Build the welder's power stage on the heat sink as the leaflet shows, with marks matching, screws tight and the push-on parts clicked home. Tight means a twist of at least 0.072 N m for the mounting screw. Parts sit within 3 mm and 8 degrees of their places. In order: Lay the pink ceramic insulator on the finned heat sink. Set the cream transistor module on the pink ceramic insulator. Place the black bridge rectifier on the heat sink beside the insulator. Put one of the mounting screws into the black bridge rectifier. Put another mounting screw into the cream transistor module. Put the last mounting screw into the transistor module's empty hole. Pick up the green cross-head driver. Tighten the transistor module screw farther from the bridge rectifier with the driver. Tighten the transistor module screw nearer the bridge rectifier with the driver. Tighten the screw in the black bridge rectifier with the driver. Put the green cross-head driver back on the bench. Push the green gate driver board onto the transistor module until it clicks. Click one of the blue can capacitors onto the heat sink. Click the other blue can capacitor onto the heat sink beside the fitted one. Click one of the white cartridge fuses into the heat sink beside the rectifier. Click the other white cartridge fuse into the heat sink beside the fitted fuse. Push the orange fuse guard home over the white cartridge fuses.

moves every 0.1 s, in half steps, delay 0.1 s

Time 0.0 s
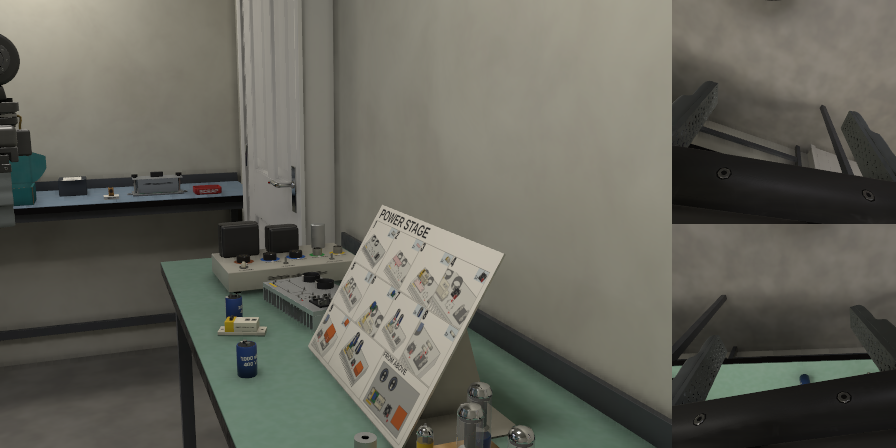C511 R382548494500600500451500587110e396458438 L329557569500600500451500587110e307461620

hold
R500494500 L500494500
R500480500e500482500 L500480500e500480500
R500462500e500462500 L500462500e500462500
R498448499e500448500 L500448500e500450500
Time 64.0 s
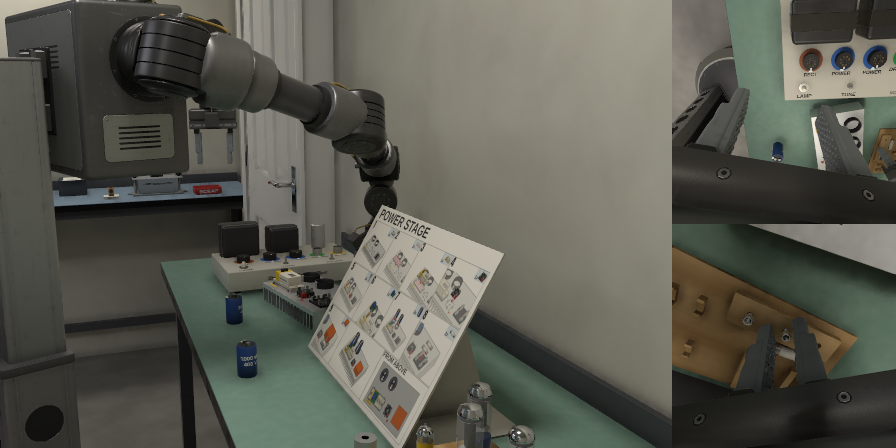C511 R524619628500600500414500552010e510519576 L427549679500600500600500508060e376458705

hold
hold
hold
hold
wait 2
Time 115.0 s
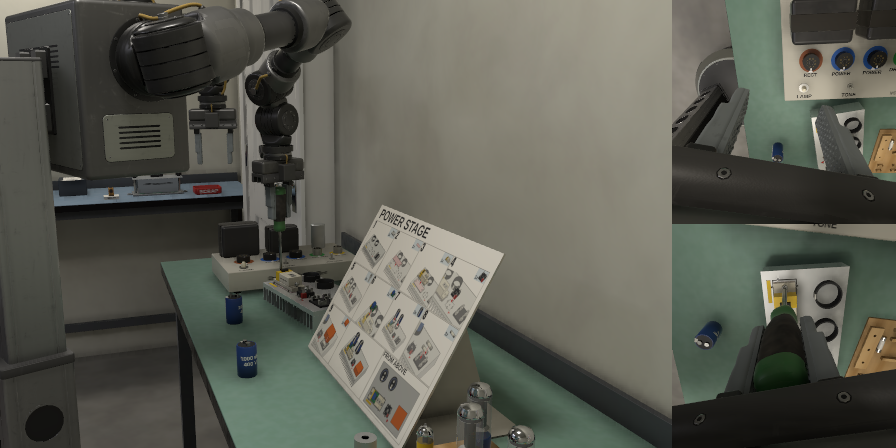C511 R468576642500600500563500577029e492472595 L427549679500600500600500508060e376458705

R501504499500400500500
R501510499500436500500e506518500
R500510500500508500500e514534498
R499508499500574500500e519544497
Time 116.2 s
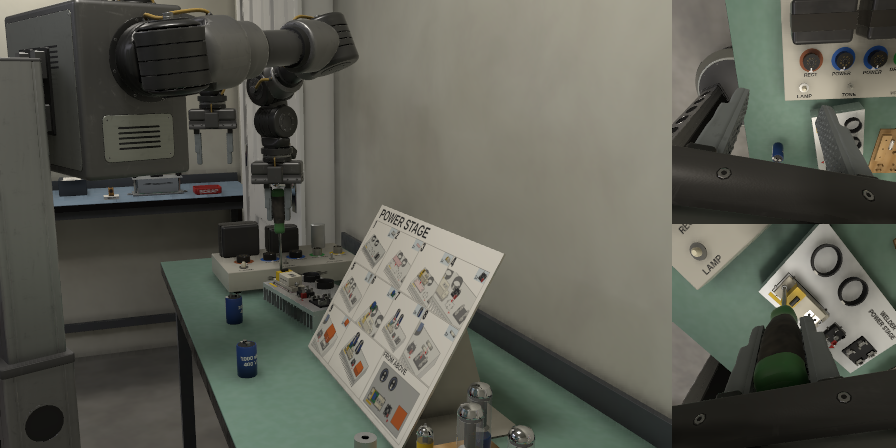C511 R468577642501600500599499483029e497484594 L427549679500600500600500508060e376458705

R501506501501628501500e500504500
R501506501501626501500e500498500
R501506501501626501500e500510500
R501506501501628501500e500504500
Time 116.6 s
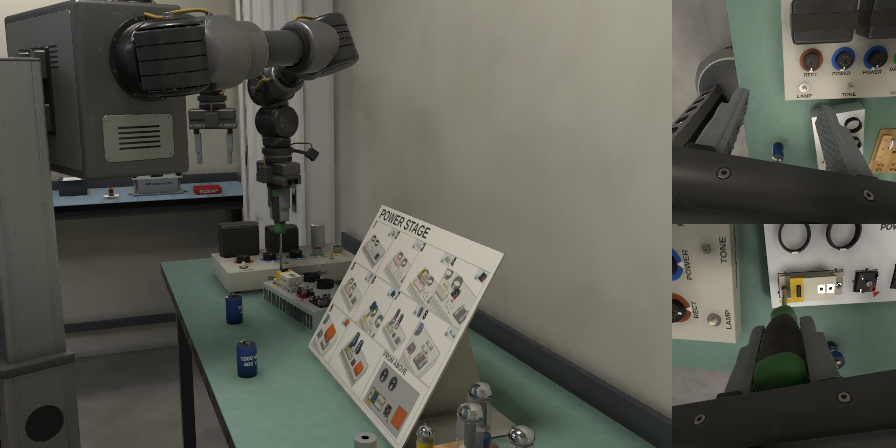C511 R468577642500600500545500411029e497484594 L427549679500600500600500508060e376458705

R501506501501626501500
R501506501501626501500e501500499
R501506501500626500500e499502501
R503506500500626500500e500498500
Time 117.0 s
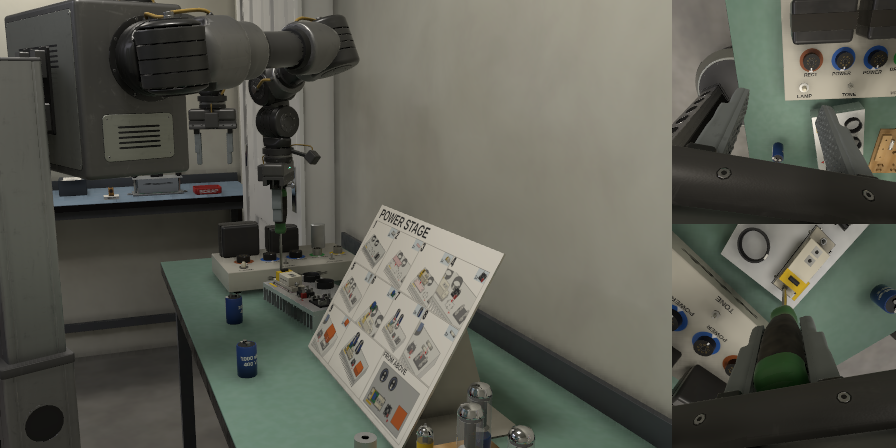C511 R469577642500600500465500406029e497484594 L427549679500600500600500508060e376458705

R501506499500626500500e501504499
R501506499501628501500e503504497
R501506499500628500500e500500500
R501506499500626500500e504504499
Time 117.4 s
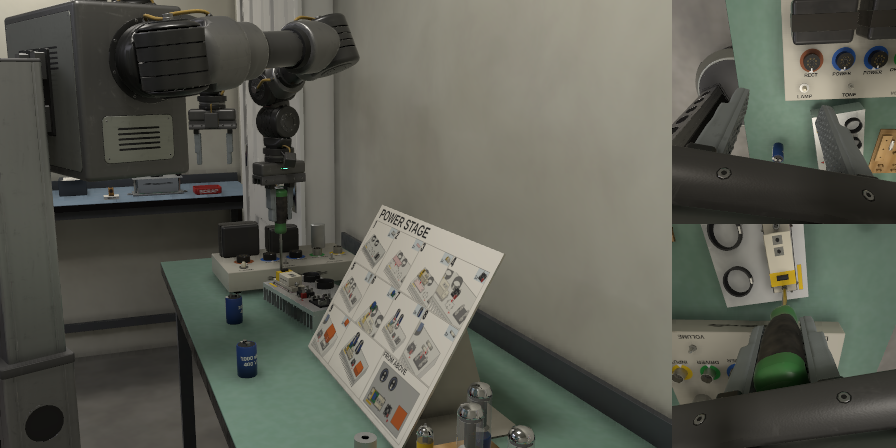C511 R469577642500600500408500462029e497484594 L427549679500600500600500508060e376458705

R501506499500626500500
R500506497500618500500e507518496
R501506499500582500500
hold
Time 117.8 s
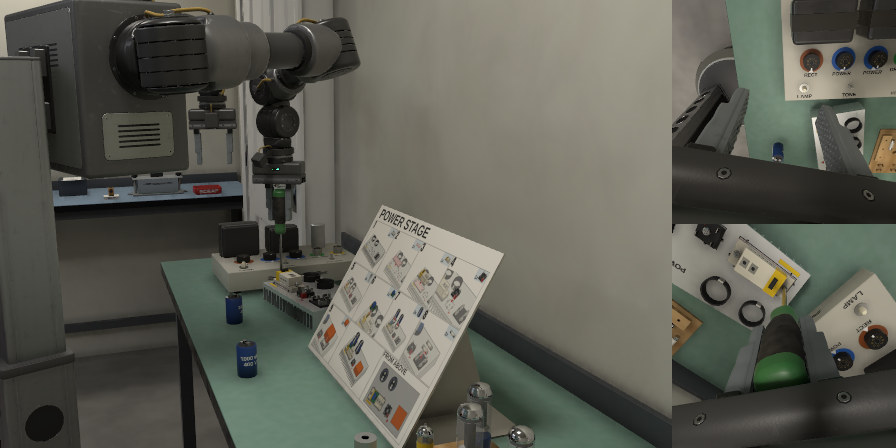C511 R469577642500600500406500533029e498486594 L427549679500600500600500508060e376458705

hold
R500506500
R500506500500502500500
R500502500500492500500
R500494500500474500500
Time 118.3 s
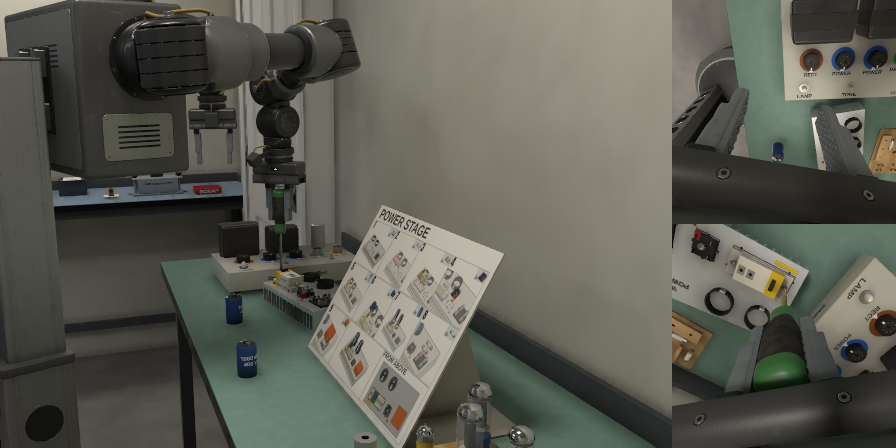C511 R469577642500600500406500535029e498486594 L427549679500600500600500508060e376458705

R500490500500442500500e497474500
R500492500500410500500e490464504
R500496500500386500500
R499498501500376500500
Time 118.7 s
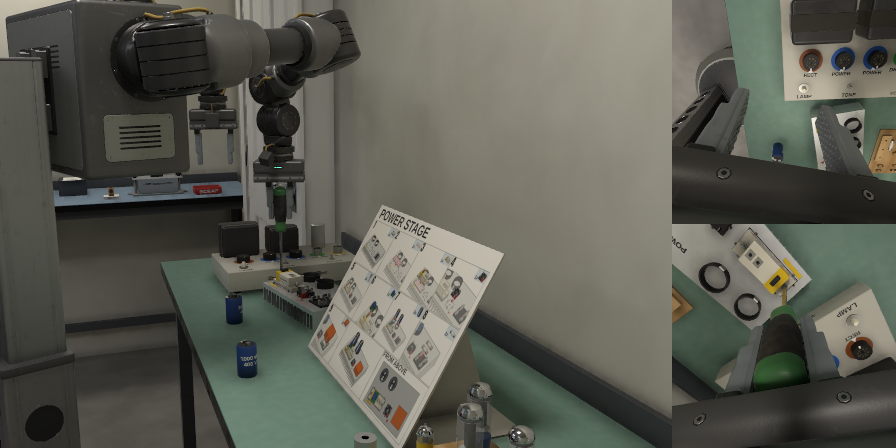C511 R469576642500600500401500483029e496481594 L427549679500600500600500508060e376458705

R499498501501374499500
R499500501500374500500e480464507
R500498500500374500500
R500498500500374500500
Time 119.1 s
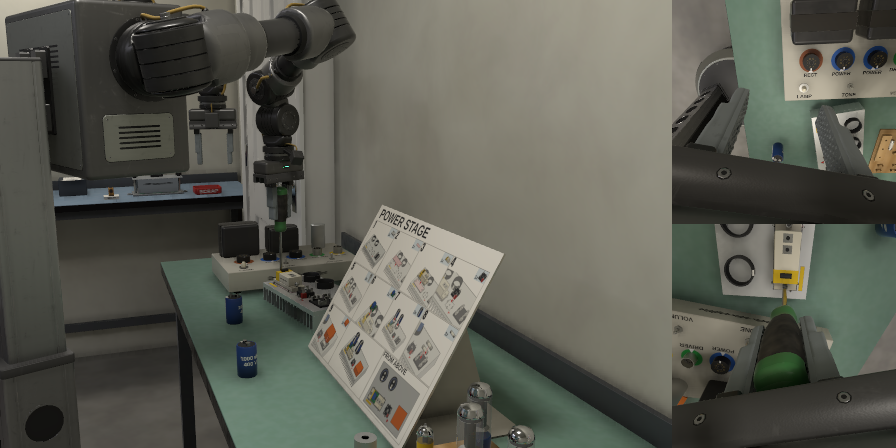C511 R469576643500600500446500416029e493475595 L427549679500600500600500508060e376458705

R499498499500374500500e491484502
R497500500501376499500e494494503
R497500500500376500500e499500501
R500500500500374500500e500500500
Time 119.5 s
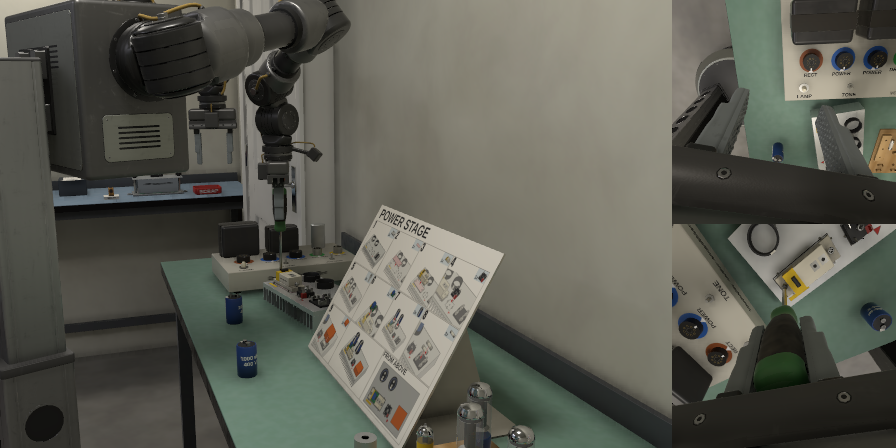C511 R468576642500600500527500404029e492473596 L427549679500600500600500508060e376458705

R500500500500374500500e504506499
R499500499500374500500e500500500
R497498497500376500500e500500500
R500498497501374499500e501498499
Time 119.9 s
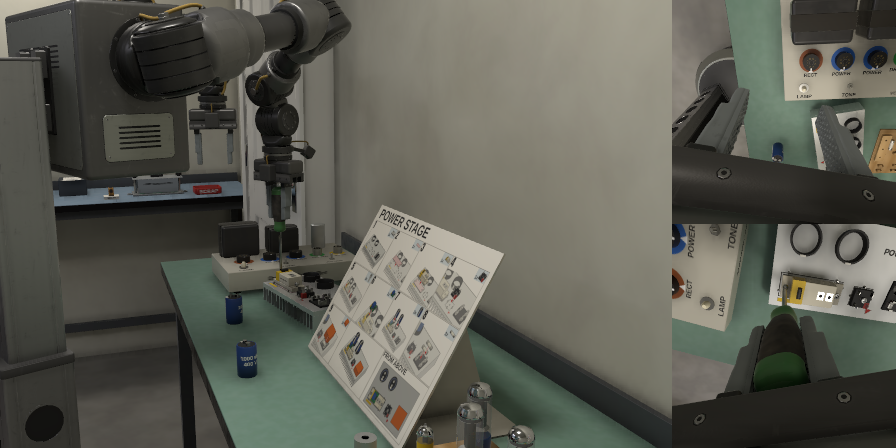C511 R468576642500600500584500446029e492473596 L427549679500600500600500508060e376458705

R499500499500374500500e500500500
R500500497500374500500e500500500
R500500497500374500500e500498500
R501498499500374500500e504504499
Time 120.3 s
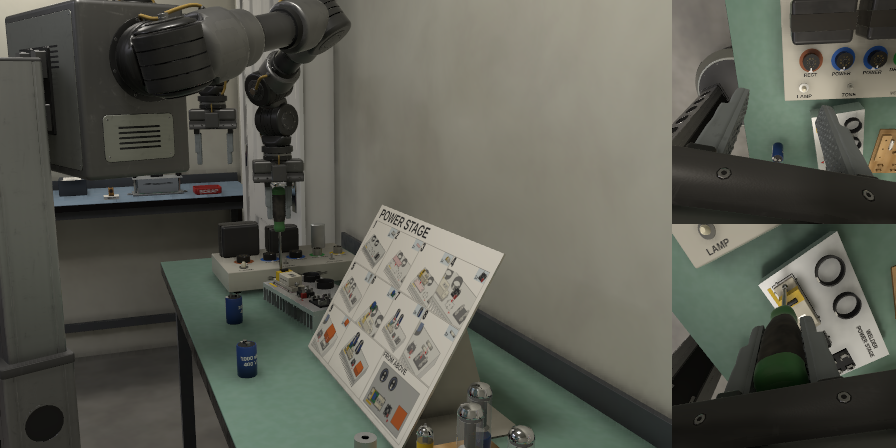C511 R468576642500600500593500536029e492473596 L427549679500600500600500508060e376458705

R501498499500374500500
R501500499500374500500e500500500
R501502499500388500500
R499508499500414500500e501512501
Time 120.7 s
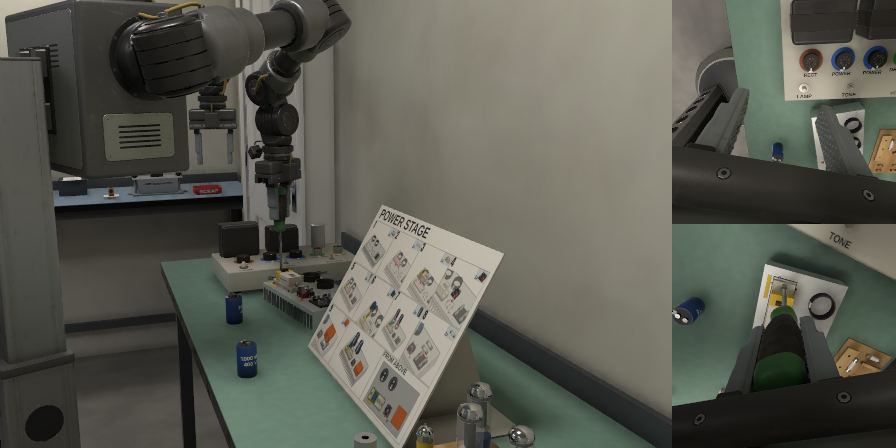C511 R468576642500600500538500592029e492472596 L427549679500600500600500508060e376458705

R500510500500472500500e510526499
R499510499500544500500
R500506500500598500500
R500506500501620501500
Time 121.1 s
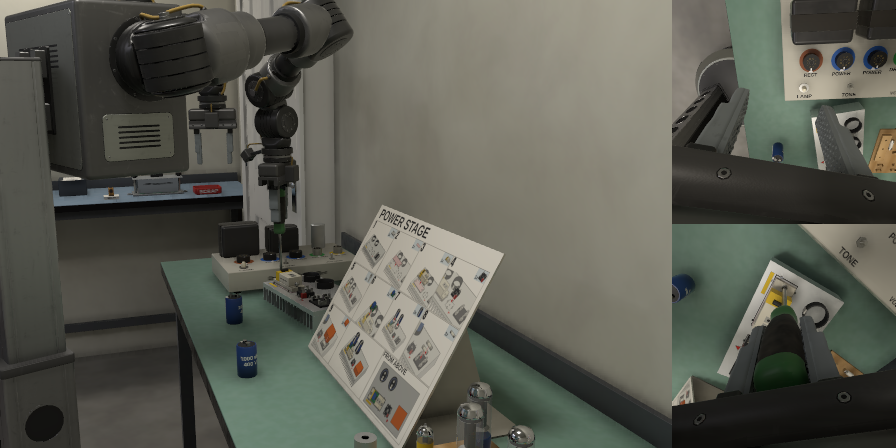C511 R468577642501600500550500587029e494477595 L427549679500600500600500508060e376458705

R500506500501626501500
R500506500501626501500e510528496
R499506501501628501500
R501506501501626501500
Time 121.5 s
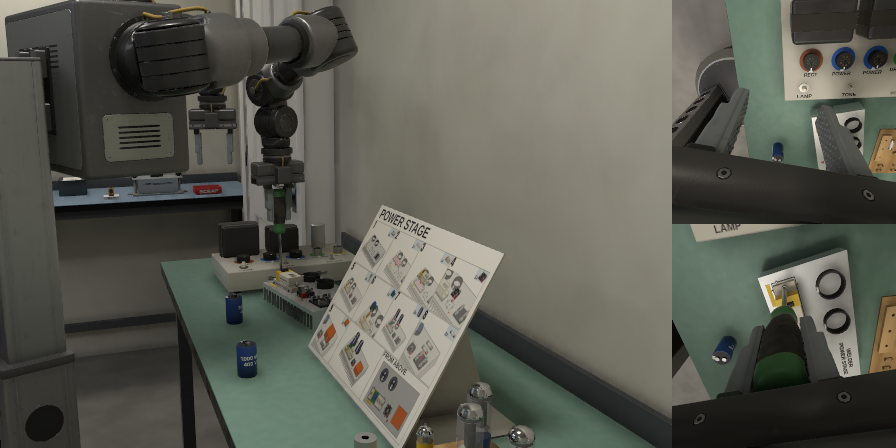C511 R468577642501600500597499524029e496482595 L427549679500600500600500508060e376458705

R501506501501628501500e504520499
R501506501500628503500
R501506501501628501500e500502500
R501506501500626500500e499504501
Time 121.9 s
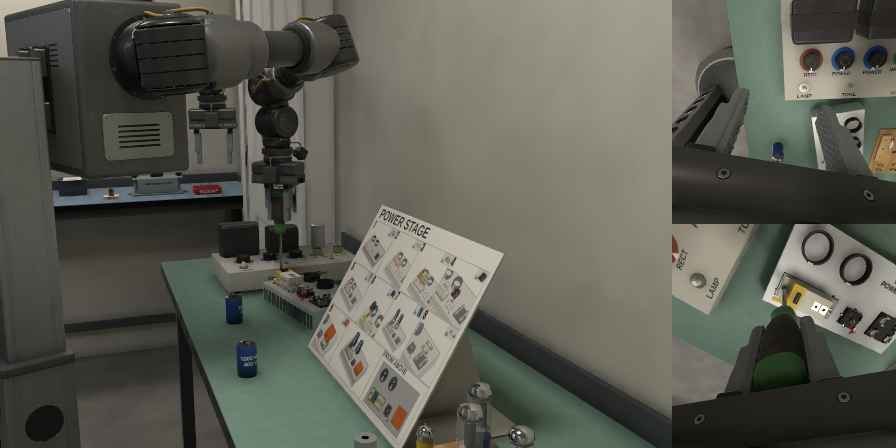C511 R468577642501600500583500444029e497485594 L427549679500600500600500508060e376458705

R501506501501626501500e496496501
R501506501500628500500
R501506501500628500500e499500501
R501506501501626501500e500498500
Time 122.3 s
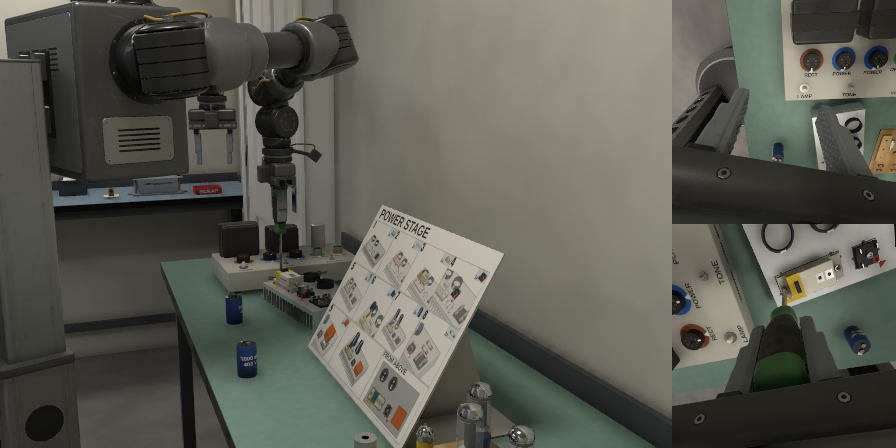C511 R468577642501600500525499403029e497485594 L427549679500600500600500508060e376459705

R503506500501626501500e500498500
R501506499503626500500e501508499
R501506499501626501500e503506497
R503506500501626501500e501506499
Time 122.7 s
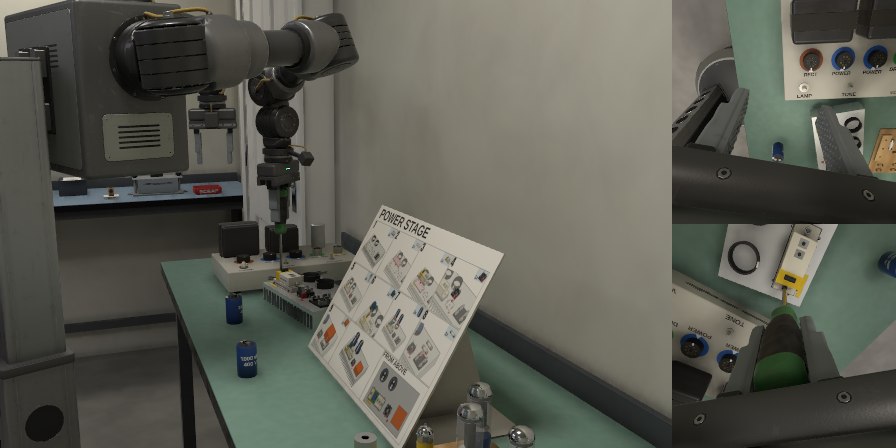C511 R468577642501600500447500415029e497484594 L427549679500600500600500508060e376458705

R500506500500626500500e504506499
R500506500500628500500e499500501
R501506499500628500500
R501506499501628501500e509516495
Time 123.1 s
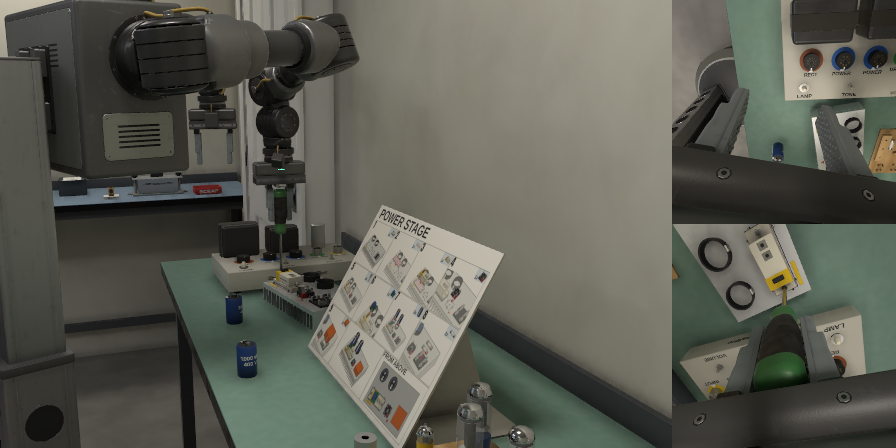C511 R469577642500600500400500492029e497485594 L427549679500600500600500508060e376458705

R501506499501602501500
R501506499500558500500
R500506500
hold
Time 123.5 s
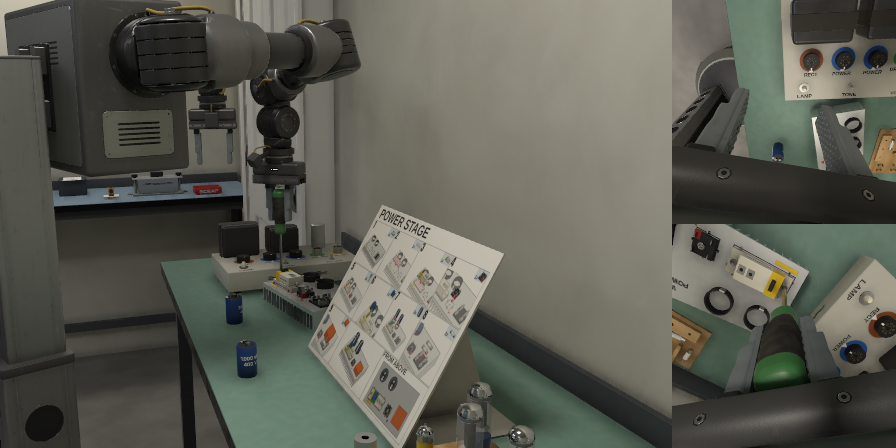C511 R469577642500600500407500537029e498487594 L427549679500600500600500508060e377458706

hold
R500498500500482500500
R501492499500458500500
R503490500500422500500
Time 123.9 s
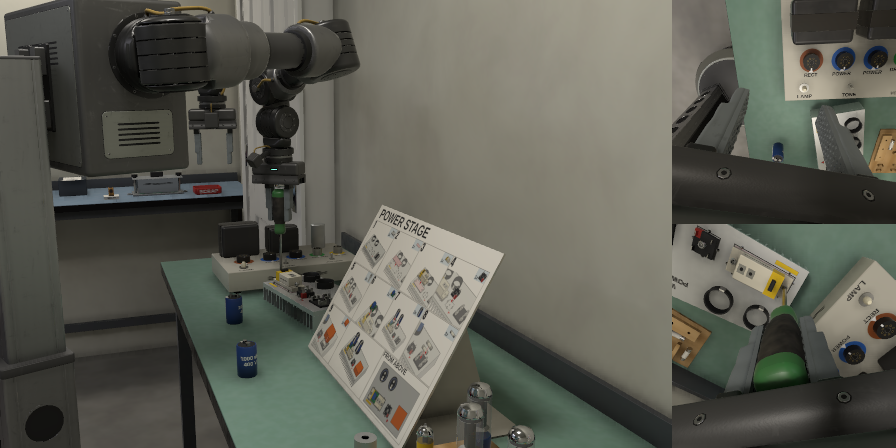C511 R469577642500600500403500525029e498486594 L427549679500600500600500508060e377458705

R501494501500396500500
R499496501500380500500e488464505
R497498500500376500500
R499498501500374500500
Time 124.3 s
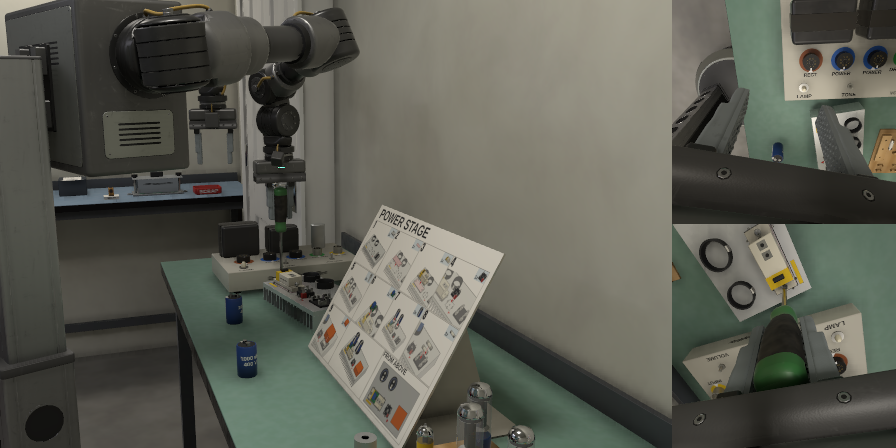C511 R469576642500600500411500453029e496480595 L427549679500600500600500508060e377458706

R499500501500374500500e486468505
R500500500500374500500
R500498500500374500500
R499498499500376500500
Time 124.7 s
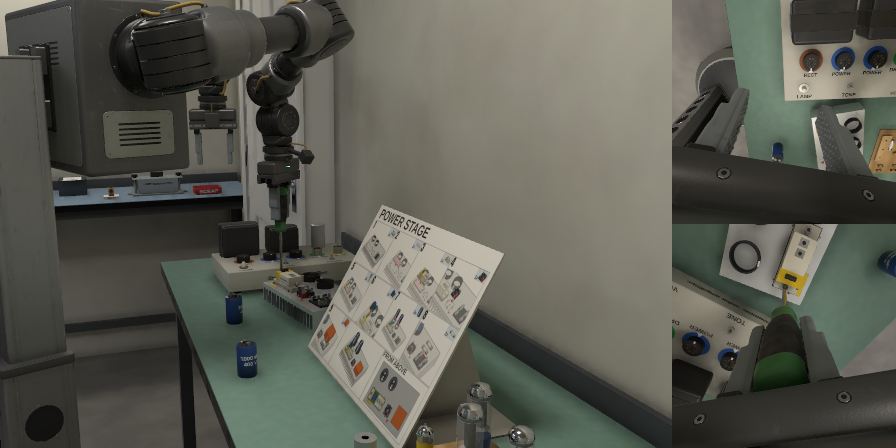C511 R469576642500600500475500403029e493474596 L427549679500600500600500508060e377458706

R497498500500374500500e496492501
R499500499500374500500e500500500
R500500500500374500500e503508500
R501500499501374499500
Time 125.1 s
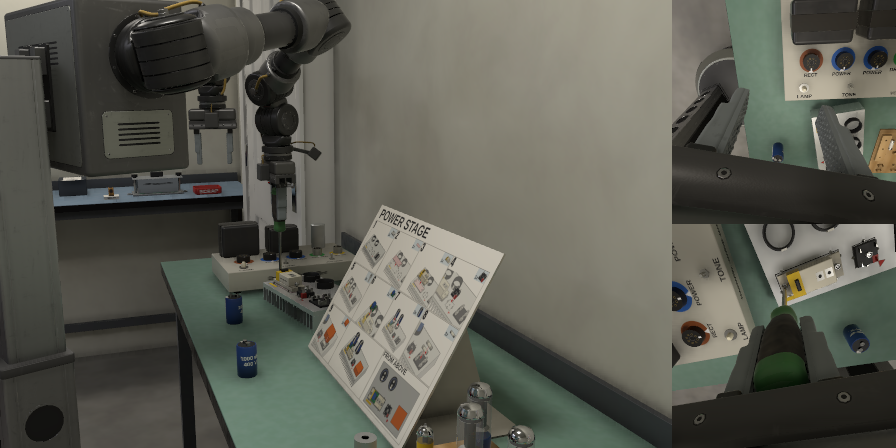C511 R468576642500600500555500416029e492473596 L427549679500600500600500508060e377458705

R499500499500374500500e500500500
R499498499500374500500e500500500
R496498498500374500500e500500500
R499498499500374500500e501498499
